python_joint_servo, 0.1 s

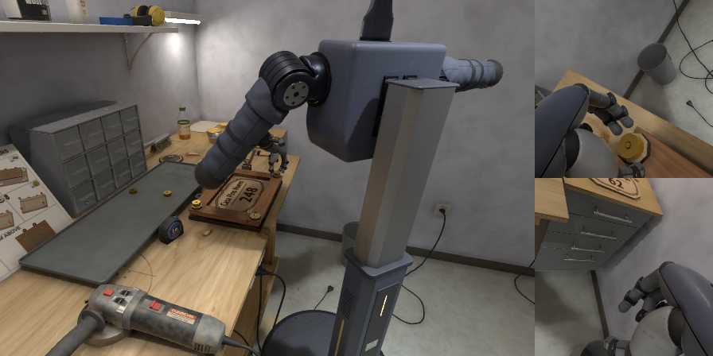R joints 45 92 -69 112 69 -31 20, 453 -430 163, 0 0 -100, 98 19 0, 18, tips 15 24 125, 15 69 126, 6 44 74, -9 40 66, -21 39 60. L joints 23 30 -47 109 50 -67 -20, 420 43 68, -1 0 -100, -35 94 0, 40, tips 15 -19 124, 24 -74 125, 6 -74 125, -10 -41 65, -21 -39 59. Torso joints 861. Base. Camera -552 576 586, 80 -40 -45, -43 -90 4
right.servo_j([0.783, 1.598, -1.203, 1.954, 1.202, -0.548, 0.348])
right.gripper.move(0.018)
right.move_thumb(0.015, 0.024, 0.125)
right.move_index(0.015, 0.069, 0.126)
right.move_middle(0.006, 0.044, 0.074)
right.move_ring(-0.009, 0.040, 0.066)
right.move_little(-0.021, 0.039, 0.060)
left.servo_j([0.396, 0.524, -0.817, 1.911, 0.869, -1.162, -0.344])
left.gripper.move(0.040)
left.move_thumb(0.015, -0.019, 0.124)
left.move_index(0.024, -0.074, 0.125)
left.move_middle(0.006, -0.074, 0.125)
left.move_ring(-0.010, -0.041, 0.065)
left.move_little(-0.021, -0.039, 0.059)
torso.move(0.861)
base.move(0.000, 0.000, 0.000)

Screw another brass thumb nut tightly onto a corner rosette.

right.servo_j([0.782, 1.601, -1.204, 1.956, 1.202, -0.546, 0.347])
right.move_thumb(0.015, 0.025, 0.125)
right.move_middle(0.006, 0.044, 0.075)
right.move_little(-0.021, 0.039, 0.059)
left.servo_j([0.352, 0.507, -0.800, 1.956, 0.730, -1.173, -0.182])
left.move_index(0.024, -0.073, 0.125)
left.move_ring(-0.010, -0.041, 0.066)
left.move_little(-0.021, -0.040, 0.059)
base.move(0.000, 0.000, -0.001)
